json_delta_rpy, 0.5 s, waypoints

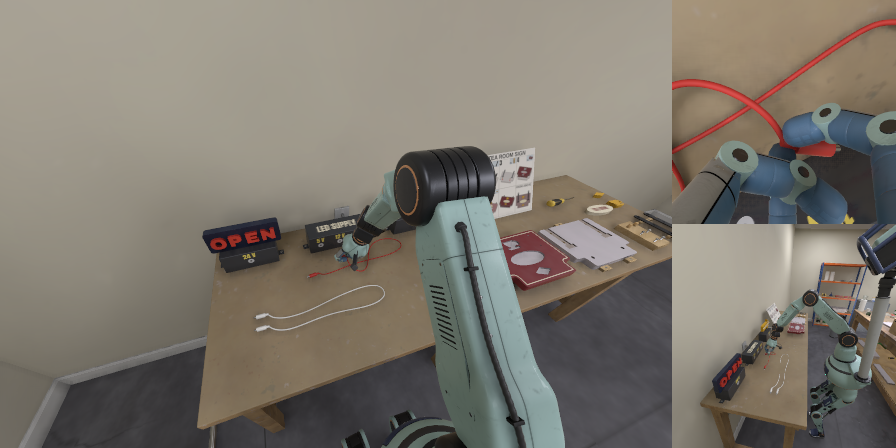R 556 -19 38, 27 19 -94, 77 54 34, 15, tips 0 27 99, 12 1 132, -7 3 130. Base. Camera 52 184 709, 70 -23 -67, -31 -95 0

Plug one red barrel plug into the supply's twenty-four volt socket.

{"arm": {"position": {"x": -2.1, "y": -63.9, "z": -4.6}, "rotation": {"roll": -0.4, "pitch": 0.3, "yaw": -31.8}, "grip": 0.00, "index": {"index_x": -3.3, "index_y": -0.6, "index_z": -1.3}, "middle": {"middle_x": 3.1, "middle_y": 0.5, "middle_z": -2.1}}, "base": {"forward": -0.1, "left": 0.1, "turn_left": 0.0}}
